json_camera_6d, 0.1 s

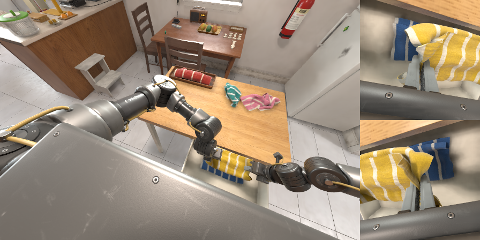R 347 251 615, -21 26 94, 90 44 8, 4. L 175 194 652, 35 45 82, 87 15 -46, 4. Base. Camera 1520, 0 -54 -84
{"right": {"position": [0.347, 0.251, 0.615], "rotation": [0.391, -0.861, 0.324, 0.896, 0.437, 0.080], "gripper": 0.004}, "left": {"position": [0.175, 0.194, 0.652], "rotation": [0.331, -0.882, 0.335, 0.875, 0.154, -0.459], "gripper": 0.004}, "base": [0.000, 0.000, 0.000]}

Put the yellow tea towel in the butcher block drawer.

{"right": {"position": [0.350, 0.266, 0.639], "rotation": [0.388, -0.868, 0.310, 0.897, 0.433, 0.087], "gripper": 0.000}, "left": {"position": [0.177, 0.208, 0.675], "rotation": [0.331, -0.888, 0.318, 0.872, 0.159, -0.464], "gripper": 0.000}, "base": [0.000, 0.000, 0.000]}
